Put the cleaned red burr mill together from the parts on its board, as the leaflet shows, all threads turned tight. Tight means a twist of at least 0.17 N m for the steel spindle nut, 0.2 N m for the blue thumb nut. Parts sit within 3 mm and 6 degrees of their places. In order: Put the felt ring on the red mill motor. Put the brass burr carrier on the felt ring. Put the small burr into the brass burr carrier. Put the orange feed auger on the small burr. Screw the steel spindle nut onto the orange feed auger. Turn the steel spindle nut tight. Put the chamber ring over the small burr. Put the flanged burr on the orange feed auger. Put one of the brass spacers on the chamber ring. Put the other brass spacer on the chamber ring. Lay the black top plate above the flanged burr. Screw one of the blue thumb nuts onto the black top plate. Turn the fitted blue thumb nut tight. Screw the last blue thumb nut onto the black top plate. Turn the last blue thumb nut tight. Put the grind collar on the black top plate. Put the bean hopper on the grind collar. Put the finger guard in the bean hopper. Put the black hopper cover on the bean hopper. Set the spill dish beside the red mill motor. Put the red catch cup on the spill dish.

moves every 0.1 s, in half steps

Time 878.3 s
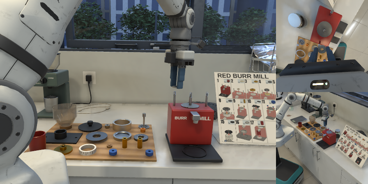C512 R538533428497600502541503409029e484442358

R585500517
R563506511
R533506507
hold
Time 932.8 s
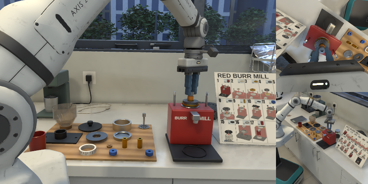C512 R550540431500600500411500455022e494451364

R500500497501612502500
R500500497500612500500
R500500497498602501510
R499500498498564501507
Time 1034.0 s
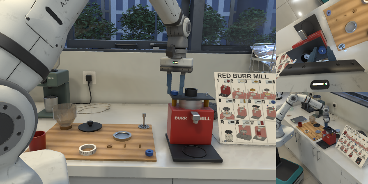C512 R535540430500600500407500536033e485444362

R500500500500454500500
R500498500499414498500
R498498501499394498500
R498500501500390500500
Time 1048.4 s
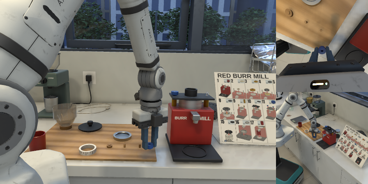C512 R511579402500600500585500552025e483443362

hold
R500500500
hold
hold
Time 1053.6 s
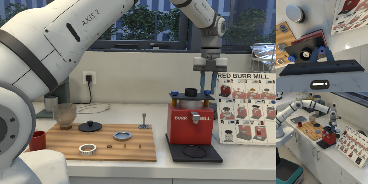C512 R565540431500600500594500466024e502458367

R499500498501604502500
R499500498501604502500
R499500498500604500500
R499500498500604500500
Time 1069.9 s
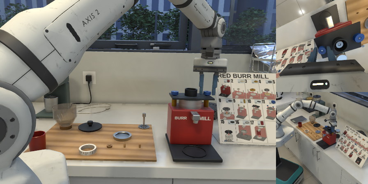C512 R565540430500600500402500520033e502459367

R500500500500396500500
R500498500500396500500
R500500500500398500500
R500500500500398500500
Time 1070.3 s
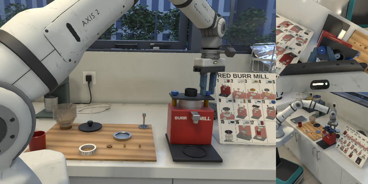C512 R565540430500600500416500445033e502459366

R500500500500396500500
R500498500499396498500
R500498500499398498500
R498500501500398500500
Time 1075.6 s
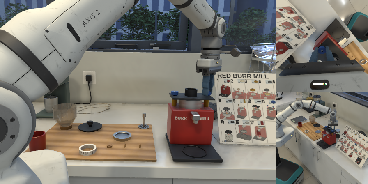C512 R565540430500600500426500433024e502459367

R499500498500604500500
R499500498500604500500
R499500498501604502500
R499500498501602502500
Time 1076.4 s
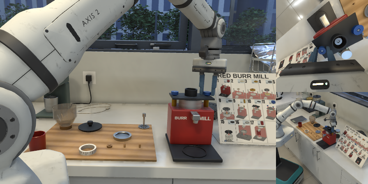C512 R565541430500600500413501549033e502459367

R500498500500492500500
R500498500500456500500
R500498500500418500500
R500500500500400500500
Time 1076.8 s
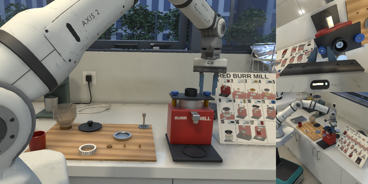C512 R565540430500600500402500520032e502459367

R500500500500396500500
R499500498500396500500
R499500498500398500500
R500500500500398500500
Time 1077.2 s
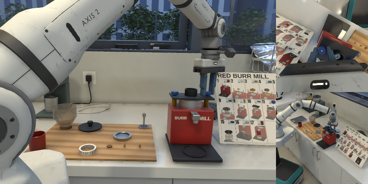C512 R565541430500600500416500445032e502458366

R500498500500396500500
R500498500499396498500
R500500500499396498500
R498500501500398500500
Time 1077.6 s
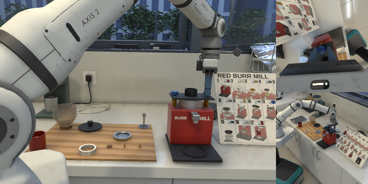C512 R565540430500600500479500402032e502458366

R500500500500398500500
R500498500500396500500
R500500500499396498500
R500500500499398498500
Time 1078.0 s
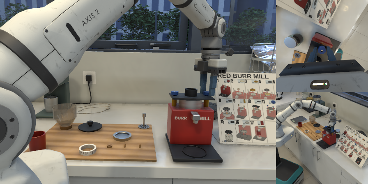C512 R565541430500600500554500416032e502459366

R499500498500398500500
R499498498500396500500
R500500500499396498500
R500500500499396498500
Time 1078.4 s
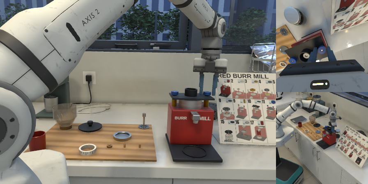C512 R565540430500600500597500478032e502458366

R500500500500398500500
R500498500500398500500
R500500500499396498500
R498500501499396498500
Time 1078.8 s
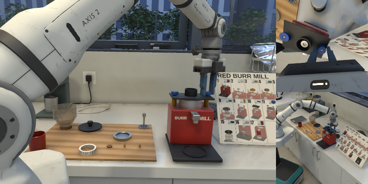C512 R565541430500600500585500553032e502459366

R500500500500398500500
R500498500500398500500
R499498498499396498500
R499498498499396498500
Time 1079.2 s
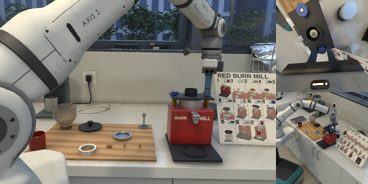C512 R565540430500600500524500597032e502459367

R500500500500404500500
R500500500500440500500
R500500500
hold
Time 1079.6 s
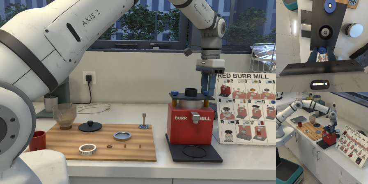C512 R565540430500600500478500598032e502459367

R500500500500500500484
hold
hold
hold
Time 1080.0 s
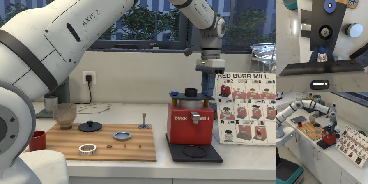C512 R565541430500600500478500597025e502459367

hold
hold
R499498498500544500500
R499500498501588502500
R499498498501606502500
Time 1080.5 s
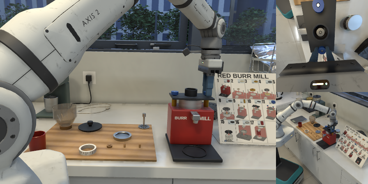C512 R565541430500600500510500600025e502459366

R500498497500606500500
R500498497500606500500
R500498497500606500500
R500498497500606500500
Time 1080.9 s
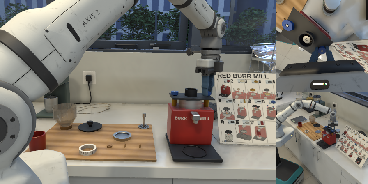C512 R565541431500600500578500562025e502459367

R500498497501606502500
R500498497501604502500
R500498497500604500500
R499498498500606500500
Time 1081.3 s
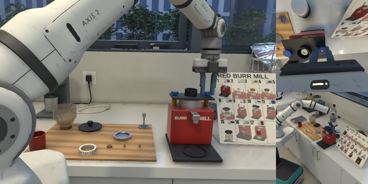C512 R565541431501600500599499488025e502459367

R499498498501606502500
R499498498501606502500
R499498498501606502500
R499498498501606502500
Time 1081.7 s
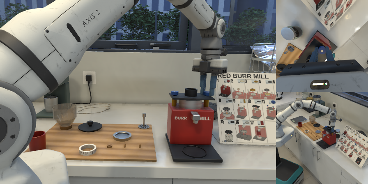C512 R565541431501600499561499421025e502459367

R499498498501606502500
R499498498503606500500
R499498498503606500500
R499498498503606500500
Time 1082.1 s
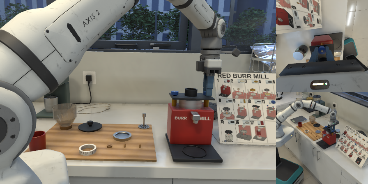C512 R565541430500600499486499401025e502459367

R499498498503606500500
R497498500503608500500
R499498498501610502500
R499498498500608500500
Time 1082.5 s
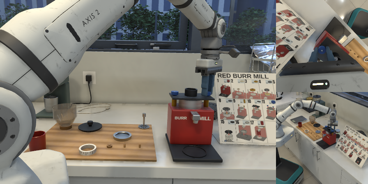C512 R565541431500600500420500440027e503459367

R499500498500600500500
R499500498500564500500
R499500498500524500500
hold
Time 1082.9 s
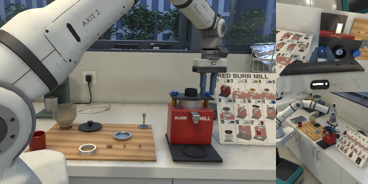C512 R565541430500600500401500483025e502459367

hold
R499500498500540500500
R499500498500578500500
R499500498500592500500
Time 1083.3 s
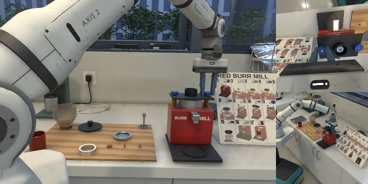C512 R565541430500600500401500510027e502459366

R498500501500586500500
R498500501500554500500
hold
hold
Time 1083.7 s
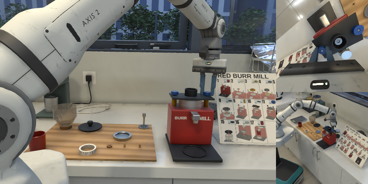C512 R565541430500600500413500549025e502459367

hold
R500500500500502500510
hold
hold
hold
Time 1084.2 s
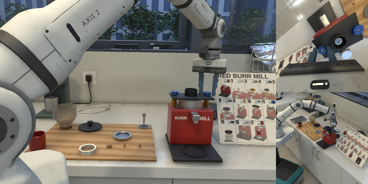C512 R565541430500600500413500549034e502459367

R499498498
hold
R500498500
hold
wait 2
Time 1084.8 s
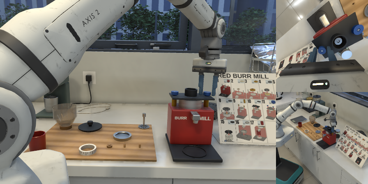C512 R565541430500600500413500549034e502459367

R500472500
R496444498500498500535
R474440493500490500500
R450456489500480500500
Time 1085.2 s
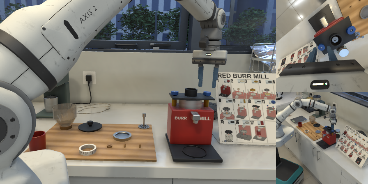C512 R563532430500600500412500547041e500455365

R429474488500470500500
R415488483500464500500
R408498481500464500500
R407504480500464500500
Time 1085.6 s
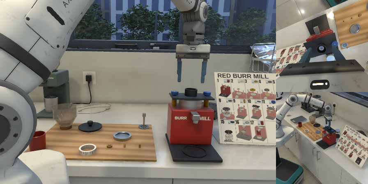C512 R546529426501600500403501523069e488444359

R407508480498462501500
R408510481498462501500
R408510481501464502500
R407510480501464502500
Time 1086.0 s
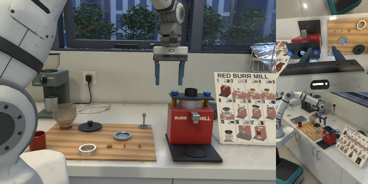C512 R525531422501600500400501495069e477436352

R407510480498464501500
R408510481498464501500
R409510483500462500500
R408510481500462500500
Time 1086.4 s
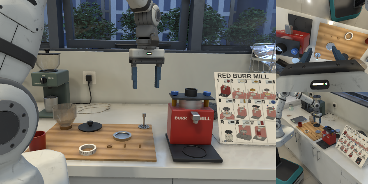C512 R505533418501600500405501468069e467431346

R408510481498464501500
R408510481498464501500
R411514481500464503500
R414518482501464502500
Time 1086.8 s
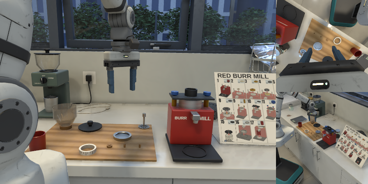C512 R485536414500600500418500443069e459428341

R424530484500462500500
R432542485498462501500
R444558488498464501500
R454570491500464500500
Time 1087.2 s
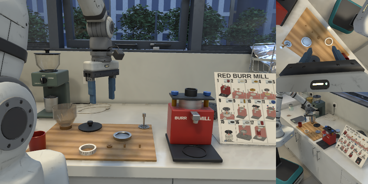C512 R471545411501600500437500422069e455428342

R461580493501464502500
R464586493501464502500
R467588493500462500500
R468584492500464500500
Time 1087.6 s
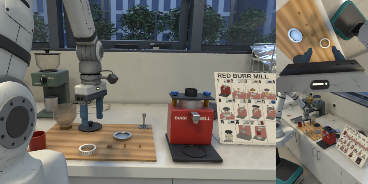C512 R463564409501600500462500408069e454432353

R471572492500470500500
R478556495500476500500
R488532497501486502500
hold
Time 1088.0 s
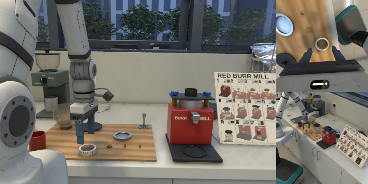C512 R458576408500600500479500402069e453437363

R502500499500500500500
hold
hold
R503516500
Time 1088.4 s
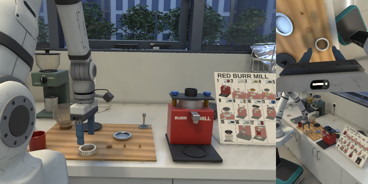C512 R458576408500600500479500402069e453437363

R504532499
R503540498
R502536499
R502528499
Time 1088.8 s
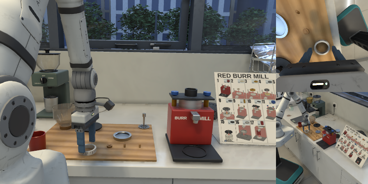C512 R458584408500600500479500402069e454441369

R500520500
R500510500
hold
hold
R500500500500500500477
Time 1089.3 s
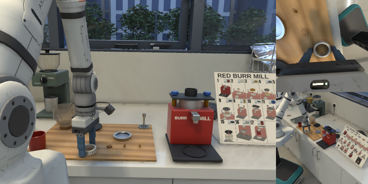C512 R459586408500600500479500402069e455443372

hold
hold
hold
hold
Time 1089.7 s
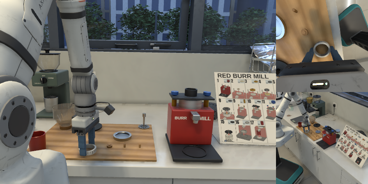C512 R459586408500600500479500402056e455443372

hold
R500498500
R500488500
R500476500
R499466498
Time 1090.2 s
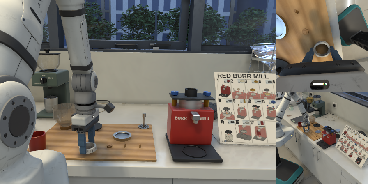C512 R459584408500600500479500402056e454441369

R500462500
R500476500
R500492500
hold
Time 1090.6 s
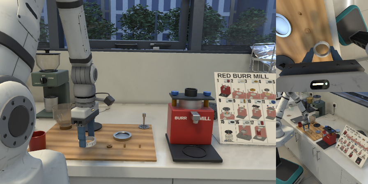C512 R459579408500600500479500402056e454438365

hold
R525486506500496500500
R554470513500490500500
R576456519500486500500
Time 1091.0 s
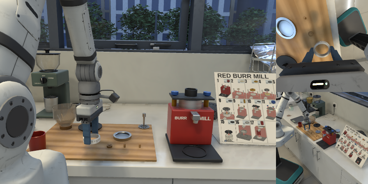C512 R464576409500600500483500402056e457437363

R586450521500484500500
R590444523500482500500
R591440522499482498500
R589436521500482497500
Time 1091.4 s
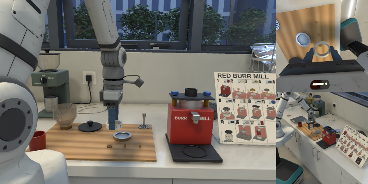C512 R483564414500600500495500400056e464435357

R584434522500482497500
R580432520500482500500
R580430520500482500500
R579426519499484498500
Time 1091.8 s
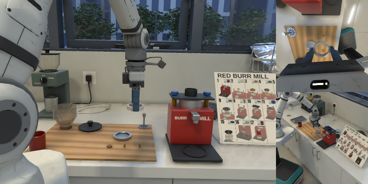C512 R501549418500600500509500400056e469434353

R579428519499484498500
R583434521500482500500
R590442523500480500500
R596456524500482500500
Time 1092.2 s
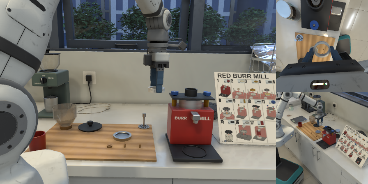C512 R519534423499600500523500403056e475435353

R600468525500482497500
R602484526500482497500
R600496525500482500500
R584504522500486500500
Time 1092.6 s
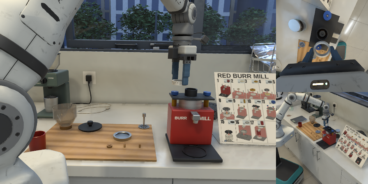C512 R541530428499600500536500407056e487444359

R564506516502490499500
R532502508500494497500
hold
hold
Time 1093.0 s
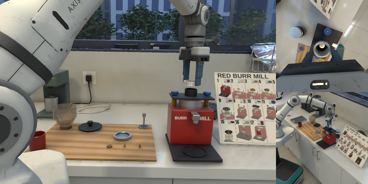C512 R550531431500600500541500409056e492448363

hold
R502510499
R502520499
R502522499
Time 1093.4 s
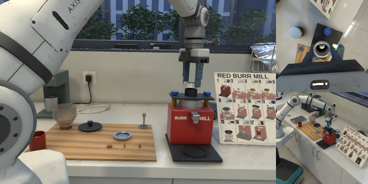C512 R550533430500600500541500409056e492449363

R500518500
R500522500
R499528498
R500528500
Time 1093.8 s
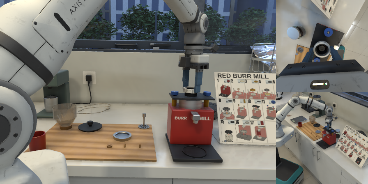C512 R550538430500600500541500409056e493450364

R500520500
R500512500
hold
hold
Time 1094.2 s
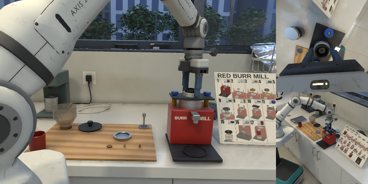C512 R550541430500600500541500409056e494451364

R499500498500500500510
hold
hold
R500500500
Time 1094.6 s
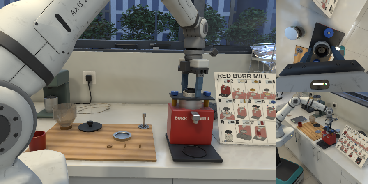C512 R550541430500600500541500409066e494450364

hold
hold
R500470500
R494444502500500500540
R467440506500500500540
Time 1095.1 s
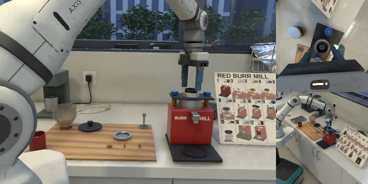C512 R549533431500600500541500409071e492449363

R437456514500500500540
R411476520500500500535
R398492523
R392502525
